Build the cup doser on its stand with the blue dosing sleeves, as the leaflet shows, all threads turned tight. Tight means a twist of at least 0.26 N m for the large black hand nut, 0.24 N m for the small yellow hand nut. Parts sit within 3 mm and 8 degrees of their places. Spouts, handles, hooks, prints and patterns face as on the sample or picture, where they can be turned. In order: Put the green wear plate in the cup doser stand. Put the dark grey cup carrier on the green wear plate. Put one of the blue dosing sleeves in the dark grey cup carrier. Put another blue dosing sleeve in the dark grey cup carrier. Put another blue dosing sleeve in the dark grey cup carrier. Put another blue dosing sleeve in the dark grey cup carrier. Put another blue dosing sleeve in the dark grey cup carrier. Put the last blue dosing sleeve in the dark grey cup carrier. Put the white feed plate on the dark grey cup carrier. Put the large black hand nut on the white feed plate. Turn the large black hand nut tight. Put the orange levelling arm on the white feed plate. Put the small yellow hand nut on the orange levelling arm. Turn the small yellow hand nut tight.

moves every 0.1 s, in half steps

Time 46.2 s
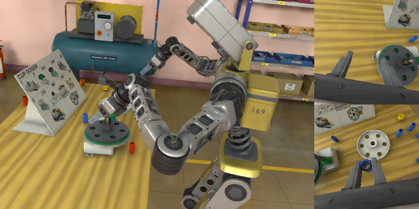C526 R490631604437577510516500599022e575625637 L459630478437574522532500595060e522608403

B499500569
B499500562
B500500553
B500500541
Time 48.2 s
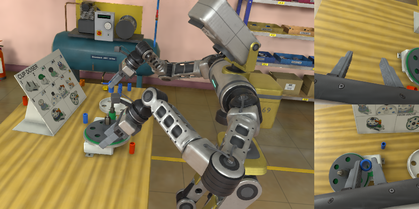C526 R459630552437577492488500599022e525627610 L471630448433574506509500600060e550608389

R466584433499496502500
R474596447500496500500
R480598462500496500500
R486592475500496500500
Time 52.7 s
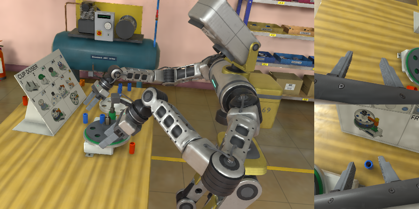C526 R429667571442577473459500591051e529634610 L471630448433574506509500600060e550608389

hold
hold
hold
R497510497500500500495
R493524495
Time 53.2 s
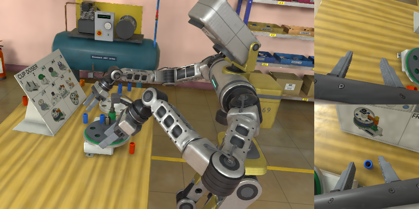C526 R429668571442577473459500591051e529634609 L471630448433574506509500600060e550608389

R491546494
R489556496500500500496
R493550497
R496532499499500502496
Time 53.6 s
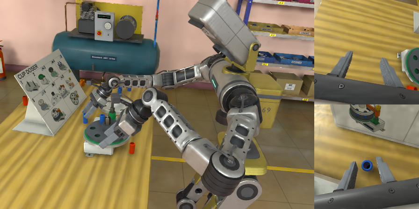C526 R427679570442577473458500591042e528637606 L470630448433574506509500600060e550608389

R500516500
hold
R500500500
R500500500500500500496
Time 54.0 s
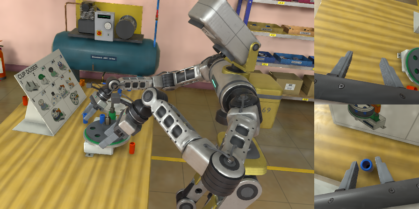C526 R427681570441576473458500591038e529638605 L471630448433574506509500600060e550608389

hold
R499500502500500500496
hold
R500498500500500500496
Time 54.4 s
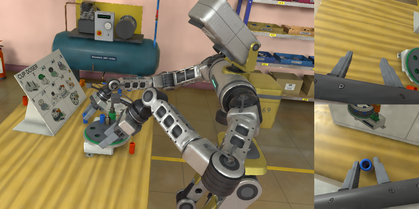C526 R427681570441576473458500591030e529638605 L471630448433574506509500600060e550608389

hold
R500500500500500500496
hold
R500500500500500500496
hold
R500500500500500500496
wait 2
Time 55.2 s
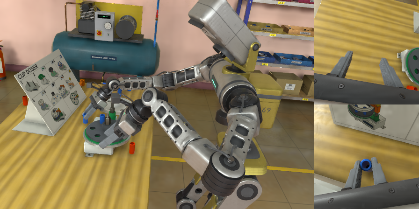C526 R427681570441576473458500591022e529638605 L471630448433574506509500600060e550608389

R500490500
R500474500
R500448500
R503428499500502500500
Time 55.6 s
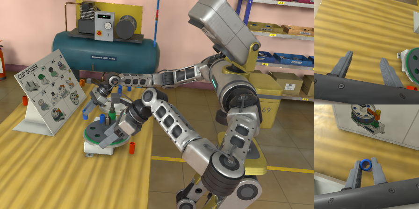C526 R427673570441576473459500591022e528636607 L470630448433574506509500600060e550608389

R509412495
R513404490
R519402484500502500500
R528406477e494478509
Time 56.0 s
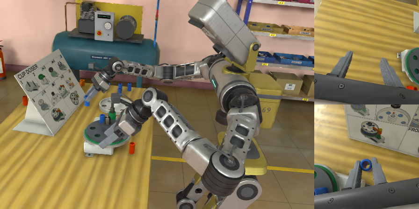C526 R431653568441576474460500592022e527630610 L470630448433574506509500600060e550608389

R543416467500502500500
R555430457
R567456449500502500500
R576480444
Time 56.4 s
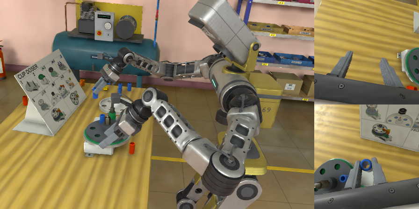C526 R443640558440576475461500592022e528628613 L471630448433574506509500600060e550608389

R580506439
R579524441498502499500
R574544443
R568554447500502500500
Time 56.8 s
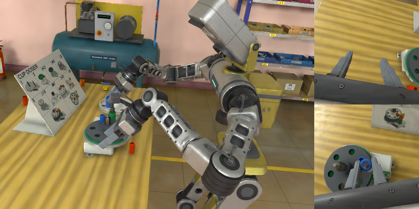C526 R460646546439576476463500593022e531632613 L471630448433574506509500600060e550608389

R558560456
R545558466
R528544477
R516530487
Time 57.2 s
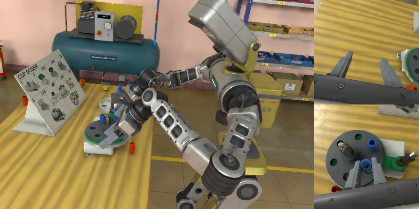C526 R468657540439576476463500593022e535639612 L471630448433574506509500600060e550608389

R507514494
hold
R500500500500502500500
hold
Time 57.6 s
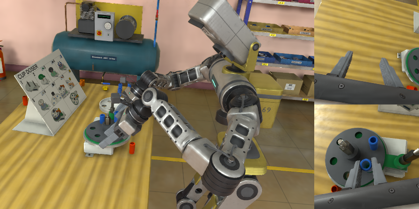C526 R469658540439576476464500593022e536640612 L471630448433574506509500600060e550608389

hold
R500506500
R500512500
R500518500
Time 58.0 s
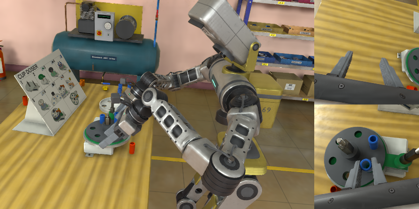C526 R469659539439576476464500593022e536641612 L471630448433574506509500600060e550608389

R499522502
R499520502
R500516500500500500505
R500510500
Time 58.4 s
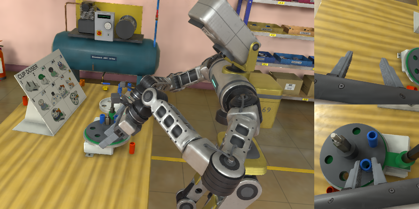C526 R469663540439576476464500593022e538642612 L471630448433574506509500600060e550608389

hold
hold
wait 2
R500502500501500498512
hold
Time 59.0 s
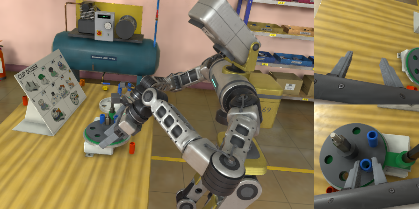C526 R469664540439576477464500593034e538642612 L471630448433574506509500600060e550608389

R500500500
hold
hold
hold
R500488500
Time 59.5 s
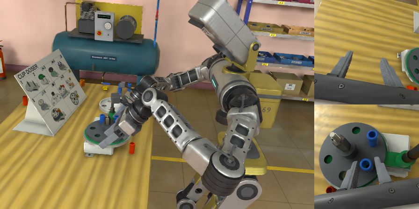C526 R469663540440576477464500593034e538642612 L471630448433574506509500600060e550608389

R500470500
R499446504500504500500
R498428510500508500500
R498418532500514500500
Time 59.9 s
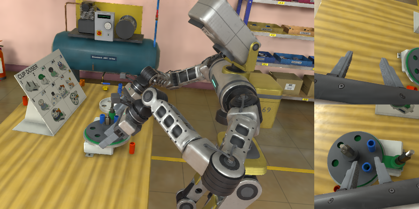C526 R469653541439576478466500594034e534639611 L471630448433574506509500600060e550608389

R495416556500520500500
R494428581500524500500
R493446596500524500517
R493464607500524500500
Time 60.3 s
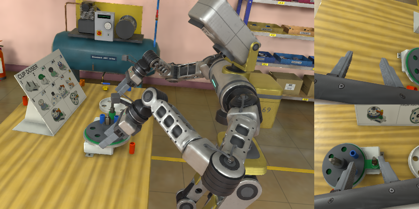C526 R467637559436576490484500599051e535631617 L471630448433574506509500600060e550608389

R493476611500524500500
R492486613500524500500
R492494613500524500500
R492502613500524500500
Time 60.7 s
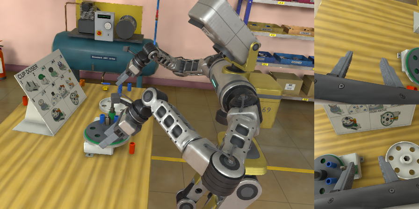C526 R466635583435576501502501600051e545626628 L471630448433574506509500600060e550608389

R494506614500524500500
R494512614501522498500
R494518614501522498500
R493522611502524501500
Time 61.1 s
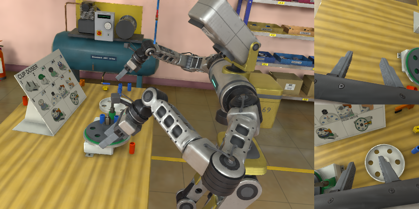C526 R464638607437577511518500598051e556620635 L471630448433574506509500600060e550608389

R494526609502524501500
R494532609500524500500
R496536608500524500500
R495544606500524500500
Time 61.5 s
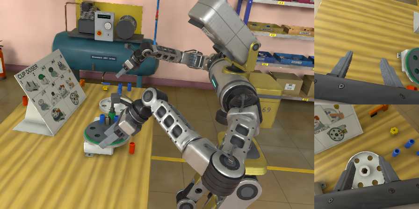C526 R462645631440577522535500594051e563617638 L471630448433574506509500600060e550608389

R497548602500524500500
R496558597502524501500
R497564589502524501500
R497570574500522500500
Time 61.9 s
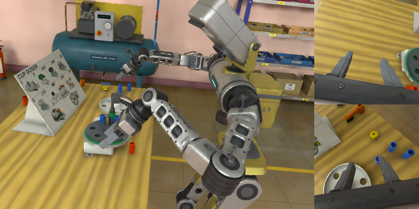C526 R461657651444576533551500586051e564619638 L471630448433574506509500600060e550608389

R499570558500518500500
R499556536501514498500
R499536519500510500500
R499516508
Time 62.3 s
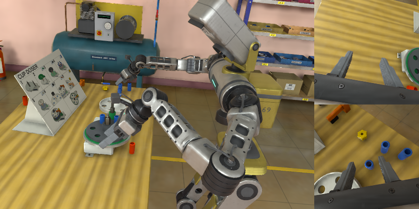C526 R461668658448577537559500581051e562624636 L470630448433574506509500600060e550608389

hold
hold
hold
R497510501501500498495
R494524504
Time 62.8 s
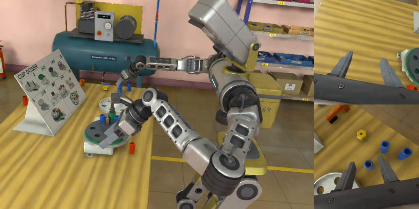C526 R461669658448577538559500581046e562624636 L471630448433574506509500600060e550608389

R491544505500500500496
R491556507
R494550504502500501495
R497534501
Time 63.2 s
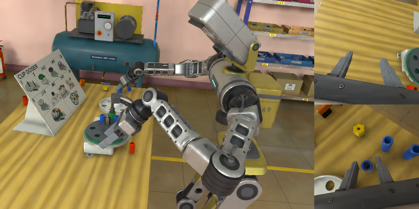C526 R459679659448577538559500581037e559629633 L470630448433574506509500600060e550608389

R501516498500500500500
hold
R500500500
R500500500500500500496
